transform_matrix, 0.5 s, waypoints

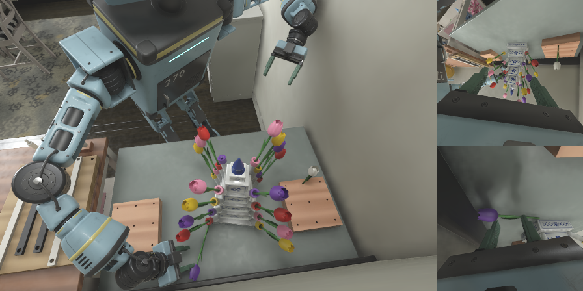R 533 -428 55, 24 50 -83, -90 44 1, 46. L 373 228 307, 14 -81 -57, 99 17 1, 90. Base. Camera 666 -377 853, -39 36 -85, 72 69 -3
right matrix: -0.374 -0.897 0.236 0.533 -0.745 0.442 0.499 -0.428 -0.552 0.011 -0.834 0.055; gripper: 0.046
left matrix: -0.086 0.986 0.143 0.373 0.568 0.167 -0.806 0.228 -0.818 0.012 -0.575 0.307; gripper: 0.090
base: 0.000 0.000 0.000

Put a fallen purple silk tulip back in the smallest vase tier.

right matrix: -0.373 -0.897 0.238 0.538 -0.747 0.442 0.497 -0.421 -0.551 0.008 -0.835 0.051
left matrix: -0.086 0.986 0.143 0.373 0.568 0.167 -0.806 0.227 -0.819 0.012 -0.574 0.307
